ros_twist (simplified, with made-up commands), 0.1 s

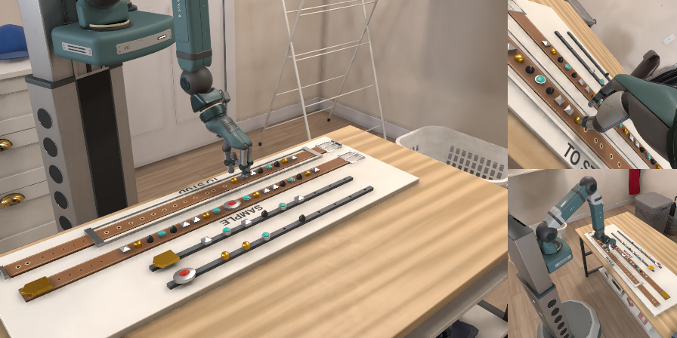R 519 -59 779, 1 0 -100, 99 -16 1, 14, tips 15 26 124, 15 67 126, 6 43 74. Base. Camera 1165 -978 1382, -48 74 -47, 84 55 0

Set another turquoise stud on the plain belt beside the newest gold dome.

twist: {linear: {x: 0.174, y: -0.045, z: 0.020}, angular: {x: 0.00, y: 0.00, z: -0.04}}
gripper: {position: 0.014}
thumb: {thumb_x: 0.000, thumb_y: 0.000, thumb_z: 0.000}
index: {index_x: 0.000, index_y: 0.000, index_z: 0.000}
middle: {middle_x: 0.000, middle_y: 0.000, middle_z: 0.000}
cmd_vel: {linear: {x: 0.000, y: 0.000}, angular: {z: 0.00}}
